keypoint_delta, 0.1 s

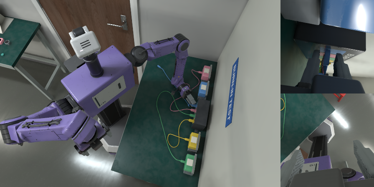R -195 752 160, 0 100 0, -76 0 -65, 94. L 307 1322 544, 46 0 -89, 0 -100 0, 28. Base. Camera 1381, -4 90 43, 100 5 0

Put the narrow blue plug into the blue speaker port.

R500500500 L490494516 B500500500
